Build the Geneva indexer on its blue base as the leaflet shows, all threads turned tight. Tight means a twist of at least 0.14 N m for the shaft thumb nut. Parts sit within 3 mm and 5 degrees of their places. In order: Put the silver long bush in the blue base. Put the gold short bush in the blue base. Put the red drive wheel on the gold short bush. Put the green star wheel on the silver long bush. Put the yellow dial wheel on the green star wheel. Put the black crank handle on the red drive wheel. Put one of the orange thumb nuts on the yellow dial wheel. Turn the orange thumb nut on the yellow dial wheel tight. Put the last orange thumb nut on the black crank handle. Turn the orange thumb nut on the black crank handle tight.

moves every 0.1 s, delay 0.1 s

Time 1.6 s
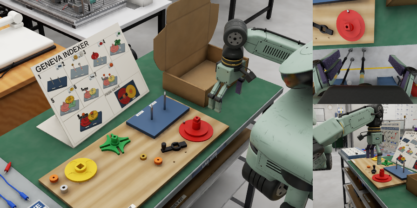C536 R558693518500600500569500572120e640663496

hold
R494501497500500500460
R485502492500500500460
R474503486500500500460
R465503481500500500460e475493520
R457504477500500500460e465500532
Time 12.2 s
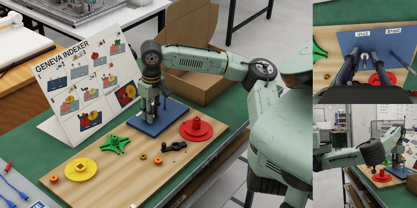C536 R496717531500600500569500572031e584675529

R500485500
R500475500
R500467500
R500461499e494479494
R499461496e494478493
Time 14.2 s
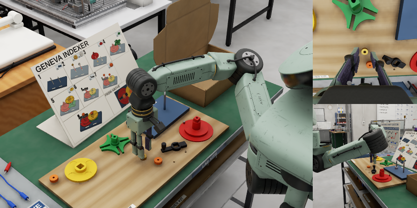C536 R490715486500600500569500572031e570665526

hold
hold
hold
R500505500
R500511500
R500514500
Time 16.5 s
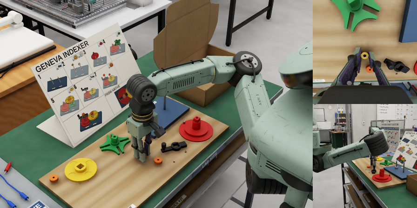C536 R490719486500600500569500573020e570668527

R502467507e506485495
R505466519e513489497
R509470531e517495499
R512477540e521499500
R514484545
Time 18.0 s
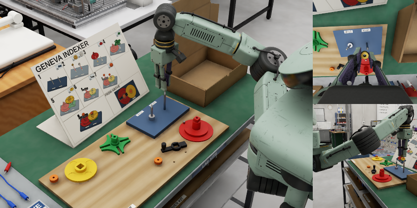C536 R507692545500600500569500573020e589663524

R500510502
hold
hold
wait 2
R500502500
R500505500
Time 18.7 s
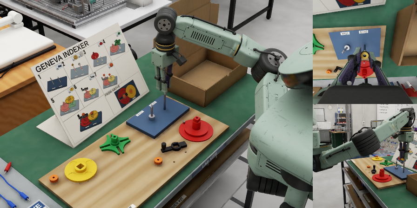C536 R507695546500600500569500573020e590664525

R500507500
R500508500
R500509500
R500511500
R500514500
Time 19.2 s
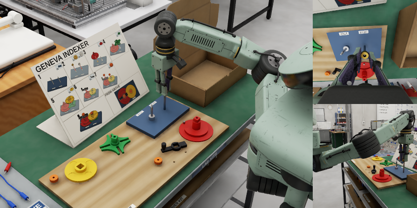C536 R507699546500600500569500573020e591667525

R500518500
R500521500
R500522500e505509502
R500523499e505509502
R500522500e505510502
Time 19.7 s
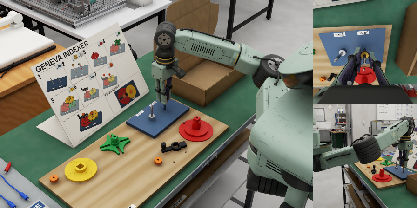C536 R507709546500600500569500573020e593671527

R500518500e504509502
R500513500e503506501
R500507500
hold
hold
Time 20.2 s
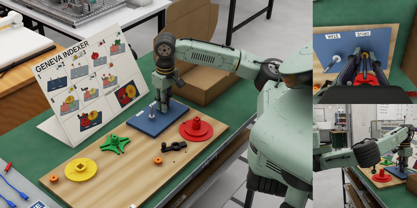C536 R508717546500600500569500573020e594675527

R500500500500500500511
hold
hold
hold
hold
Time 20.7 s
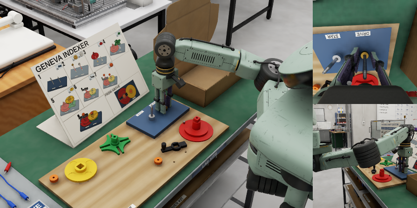C536 R508717546500600500569500573031e594675527

hold
R500494500
R500486500
R500475500
R500468500
R500463500e493481495
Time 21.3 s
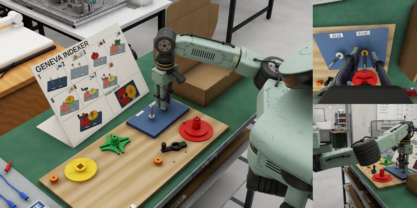C536 R508711546500600500569500573031e593672527

R500461500500500500508e493479494
R502460498e494479493
R505463495500499500500e497482493
R515473485500497500500e510488493
R526487475500495500500e526496493
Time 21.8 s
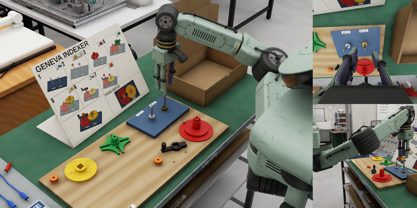C536 R509690545500600500568500573039e590662524

R533502469500494500500e535504493
R535513467499494500500e539510492
R535518467499494499500e542505487
R535519468499494499500e542500482
R529523472499495500500e535505485
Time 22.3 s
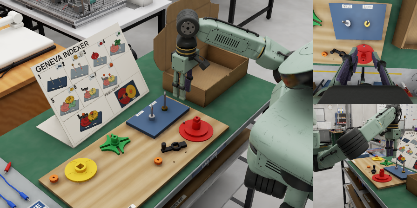C536 R525691529500600501560500580039e609663519

R520527480499496500500e525513492
R511524489
R505517496
R501508499
R500504500
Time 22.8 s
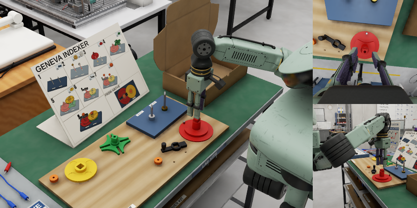C536 R535703520499600501555500583039e621668514

hold
hold
hold
R500505499
R500511499
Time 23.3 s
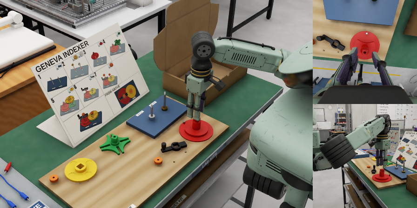C536 R535704520500600500555500583039e621668515

R500517500
R500520500
R500518500
R501514500e503504499
hold
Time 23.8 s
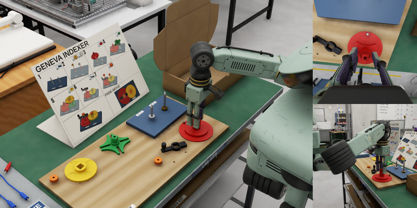C536 R535713520500600500556500583039e622673516

R500502500
hold
R500500500500500500479
hold
hold
hold
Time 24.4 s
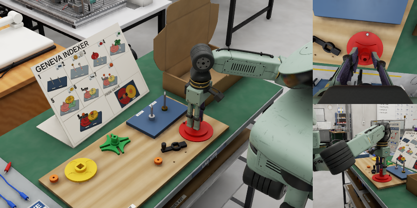C536 R535714520500600500555500583034e623673515

hold
hold
hold
hold
hold
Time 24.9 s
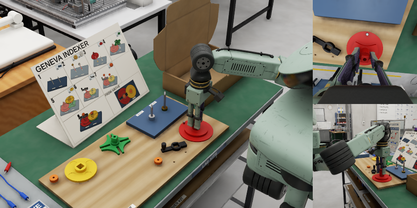C536 R535714520500600500555500583028e623673515

hold
R500494500
R500487500
R499477500500503500500
R498469502500507500500
R494465506500516500500e490474495
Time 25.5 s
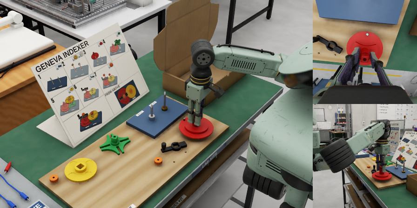C536 R535709520500600500557500582027e622670515

R489467510500527500500e487468493
R484472515500534500500e481475499
R481478518500536500500e478485504
R480484519500535500500e477487504
R479486520500536500500e475492507
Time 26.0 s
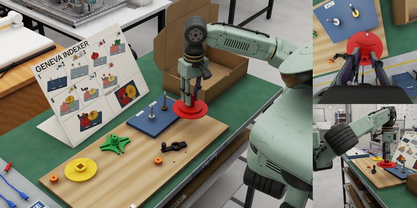C536 R528693526500600500589500545027e613658514

R478486521501537500500e475491506
R478488522501536500500e475487502
R477487522501537500500e473493505
R477488521501536501500e472495505
R478496521501528500500e475495503
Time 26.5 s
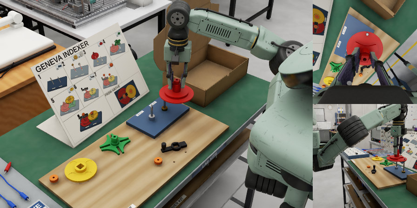C536 R516685538500600499597499477027e599653517

R479503520501520500500e477497503
R486509514501511501500e487501504
R495511506e498504503
R500508501e502503502
hold
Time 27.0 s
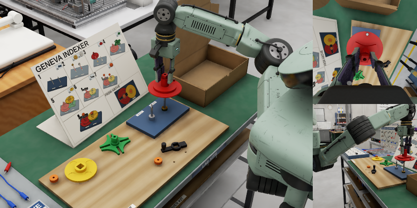C536 R507687546500600500585500447027e590652519

hold
hold
R500500500
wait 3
R501501500
R501503500
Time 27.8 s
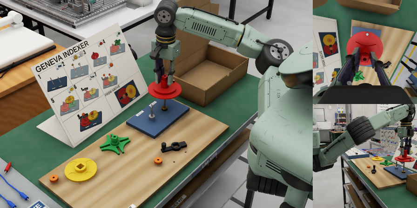C536 R507688546500600500585500448027e590653519

R501505500
R500507499
R500508499
R500509500
R500511501
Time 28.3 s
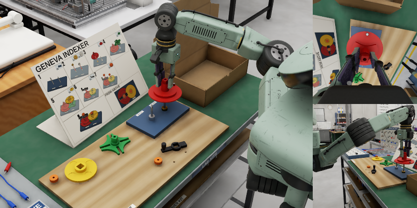C536 R508692546500600500585500448027e591654520

R500514500
R500517500
R500519500e503505502
R500521500
R500520500
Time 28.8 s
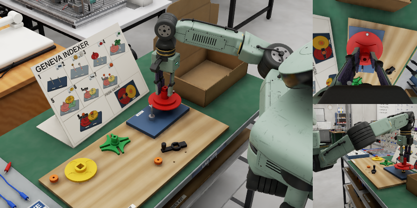C536 R508701546500600500585500448027e593658521

R501515500
R501510500
R500505500
hold
R500500500
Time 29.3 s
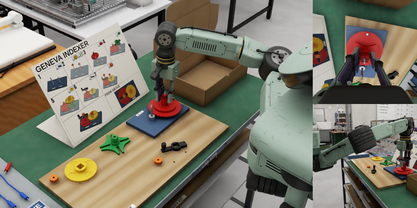C536 R508707546500600500585500448027e594661522

hold
R500501500500499499511
hold
R500500500500500500500
hold
hold
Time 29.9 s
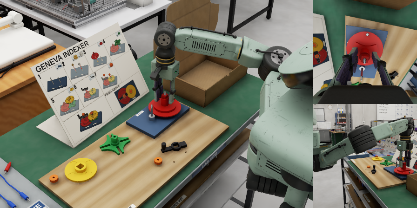C536 R508707546500600500586500448039e594661522

hold
R500494500
R500486500
R500475500e496488495
R500467499500500500490e494484493
R498462497e491483493
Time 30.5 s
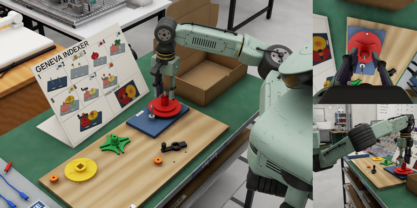C536 R508702546500600500586500448039e593658521

R494463493500499500500e487486495
R483475483500497500500e480499503
R473490473500496499500
R468505467500495499500
R466512464500495500500
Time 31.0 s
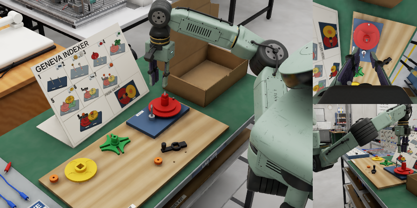C536 R501687539500600500587500451029e585654521

R465515464500494500500
R466515465499494500500e473501500
R465516464499494501500e471500499
R466515464500494501500
R466515465500494500500e465512501
